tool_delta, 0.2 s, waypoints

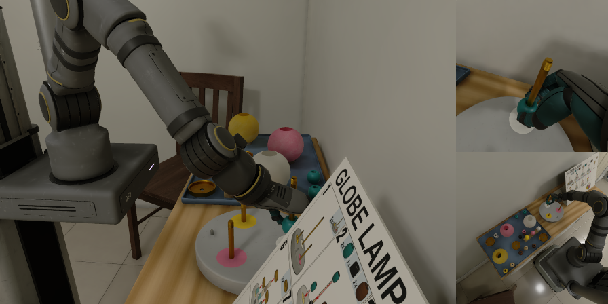R 103 335 497, 16 88 45, 94 0 -35, 25, tips 12 20 104, 18 56 105, 3 58 105. Base. Camera 410, -1 38 93, 100 3 0

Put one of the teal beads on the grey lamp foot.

R490500517500500500485t501515496i500492497m501493498 B500500500
